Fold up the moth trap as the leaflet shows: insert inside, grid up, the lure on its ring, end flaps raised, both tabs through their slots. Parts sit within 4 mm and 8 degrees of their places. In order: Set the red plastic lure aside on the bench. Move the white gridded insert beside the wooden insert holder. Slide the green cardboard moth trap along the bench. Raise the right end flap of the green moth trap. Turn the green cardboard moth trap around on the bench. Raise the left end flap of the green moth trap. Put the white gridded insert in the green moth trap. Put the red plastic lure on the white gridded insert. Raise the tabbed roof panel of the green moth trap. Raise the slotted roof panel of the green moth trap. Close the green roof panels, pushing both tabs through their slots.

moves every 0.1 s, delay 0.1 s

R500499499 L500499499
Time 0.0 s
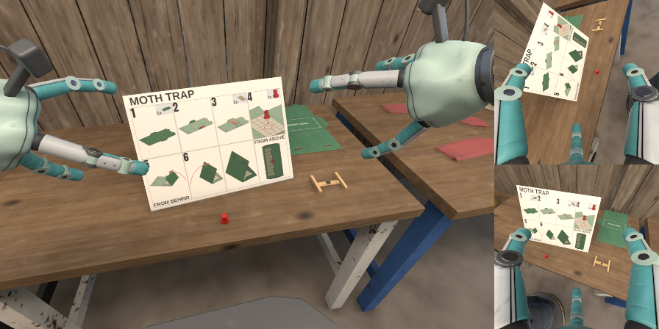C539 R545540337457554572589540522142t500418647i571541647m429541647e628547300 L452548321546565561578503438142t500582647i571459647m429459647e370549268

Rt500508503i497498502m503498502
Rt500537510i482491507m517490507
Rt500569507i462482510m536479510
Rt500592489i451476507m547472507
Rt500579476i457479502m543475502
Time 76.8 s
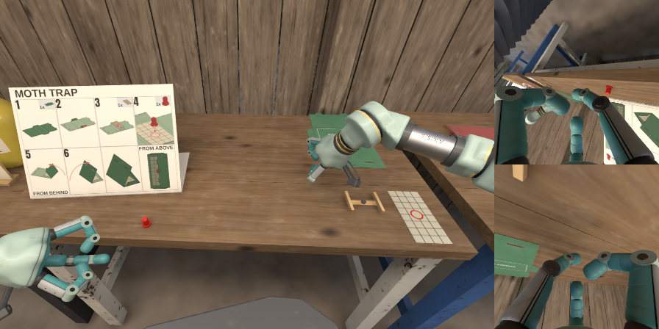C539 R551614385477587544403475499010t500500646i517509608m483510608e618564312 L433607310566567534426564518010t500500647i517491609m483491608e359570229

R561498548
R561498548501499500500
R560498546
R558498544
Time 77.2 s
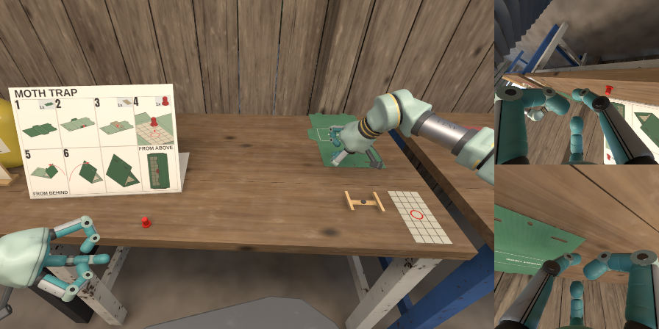C539 R574614403476587544403474498010t500500646i517509608m483510608e617564312 L433607310566567534426564518010t500500647i517491609m483491608e359570229

R551498538
R540498530
R526498519
R514498509
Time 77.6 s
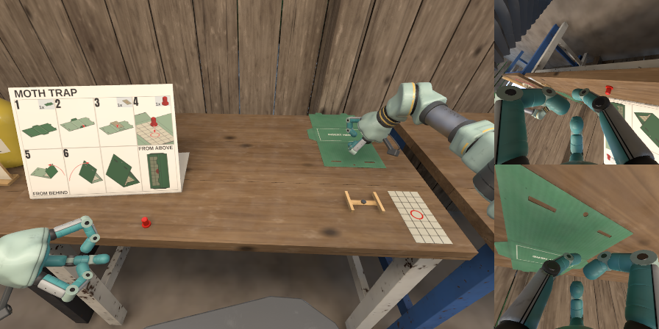C539 R590614415476586544403474498010t500500646i517509608m483510608e610563318 L433607310566567534426564518010t500500647i517491609m483491608e359570228

hold
hold
hold
hold
R500507500
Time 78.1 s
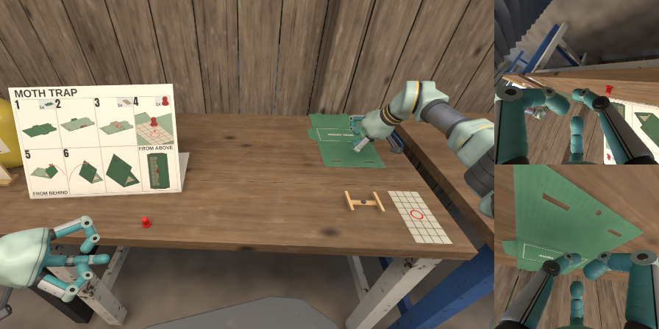C539 R592614417476586544403475498010t500500646i517509608m483510608e607563320 L433607310566567534426564518010t500500647i517491609m483491608e359570228

R500516500
R500523500
R500523500
R500518499
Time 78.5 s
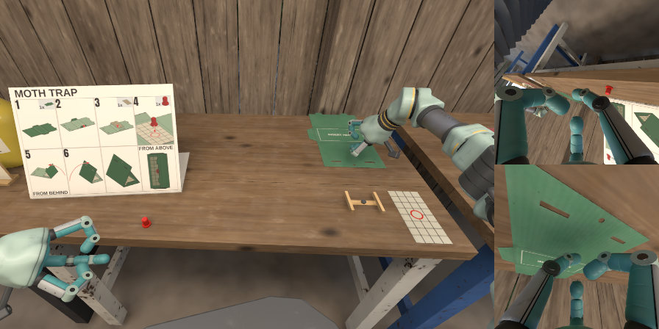C539 R592619417476586544403475498010t500500646i517509608m483510608e607565320 L433607310566567534426564518010t500500647i517491609m483491608e359570228

R500514499
R500510498
R500508498
R499506498
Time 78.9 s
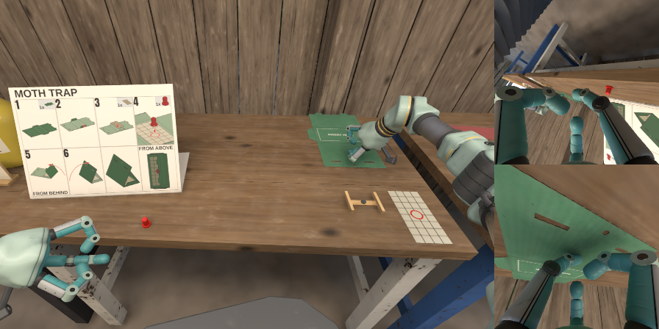C539 R592624418476586545403475498010t500501645i517509608m483510608e605568321 L433607310566567534426564518010t500500647i517491609m483491608e359570229

Rt500498502
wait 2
R498504498t500495504
Rt500494504
Rt500493504
Rt500492504
Rt500492505
Rt500492505
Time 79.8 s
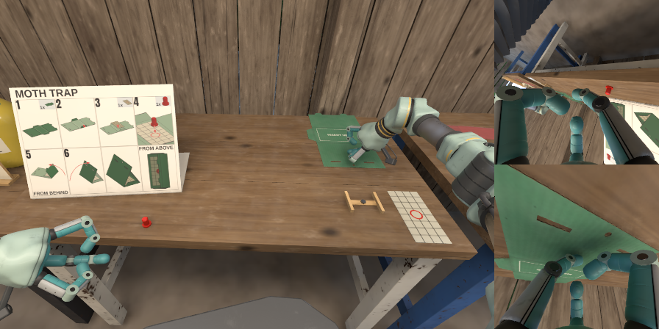C539 R593624418476586545403475498012t500503645i517509608m483510608e605568321 L433607310566567534426564518010t500500647i517491609m483491608e359570229

Rt500491505
hold
Rt500490505
R497506499t500490505
R490506498t500489505
R481506497
R473507496t500490505
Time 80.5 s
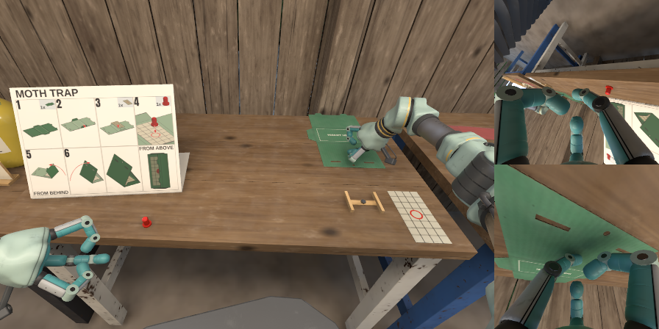C539 R592624418476586545403475498010t500501646i517509608m483510608e606568321 L433607310566567534426564518010t500500647i517491609m483491608e359570229

R469507495
R468507494
R468507494
R468508494
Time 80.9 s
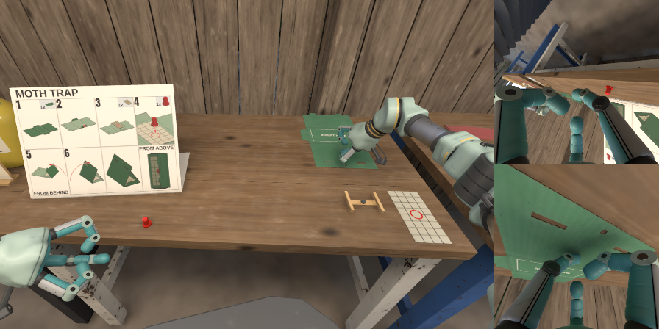C539 R584624417477586546403475498010t500499647i517509608m483510608e606569321 L433607310566567534426564518010t500500647i517491609m483491608e359570229

R467508494
R467508494t500493504
R466508494
R466509494t500494504e490500507
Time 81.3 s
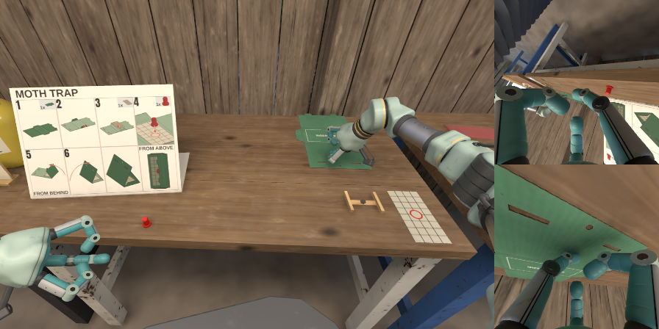C539 R575623416477586546403475498011t500498647i517509608m483510608e605569321 L433607310566567534426564518010t500500647i517491609m483491608e359570229

R466509494t500495503e489501507
R465509494
R465509494t500495503
R466509493
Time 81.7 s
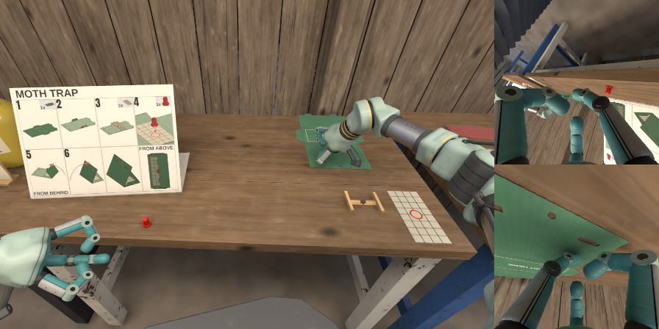C539 R564623415477586546403475498010t500499648i517509608m483510608e604568322 L433607310566567534426564518010t500500647i517491609m483491608e359570229

R466509493t500495503
R466508493t500495503
R466508494
R468506494t500494503
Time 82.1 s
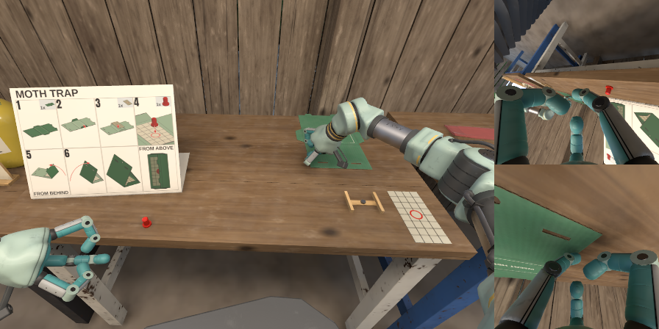C539 R556624414477586546403475498010t500499648i517509608m483510608e600569324 L433607310566567534426564518010t500500647i517491609m483491608e359570229

R468506494
R468506494
R468506493t500494502
R469506490
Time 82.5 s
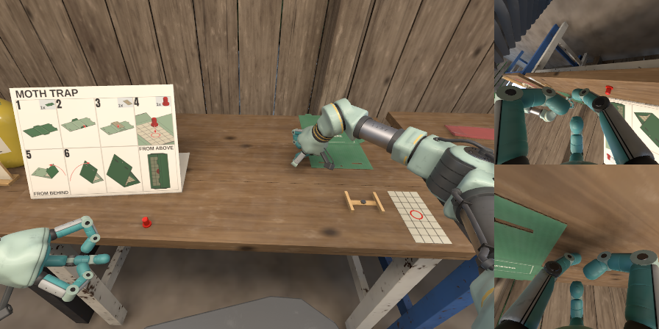C539 R546624413476586546403475498010t500500647i517509608m483510608e596569326 L433607310566567534426564518010t500500647i517491609m483491608e359570229

R472506486
R475506480t500495502
R479506475
R483506472
